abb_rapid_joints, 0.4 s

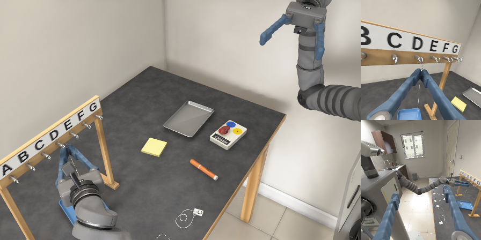R joints 44 36 21 120 -90 121 -54, 332 -228 530, -4 98 -18, 100 5 5, 124. L joints 31 13 -4 91 -135 49 -49, 763 170 287, 85 -53 -3, -53 -85 -1, 0. Camera 199 548 914, 38 -66 -65, -87 -50 0
T_ROB_R: MoveAbsJ [44.3,36.3,21.0,120.0,-89.8,121.0,-54.2], vmax, fine, tool0;
T_ROB_R: g_MoveTo 124.0;
T_ROB_L: MoveAbsJ [31.5,12.6,-3.9,90.9,-134.6,49.2,-49.1], vmax, fine, tool0;
T_ROB_L: g_MoveTo 0.2;

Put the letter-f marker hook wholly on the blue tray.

T_ROB_L: MoveAbsJ [33.6,11.1,-4.3,80.9,-129.5,45.9,-56.5], vmax, fine, tool0;
T_ROB_L: g_MoveTo 0.3;
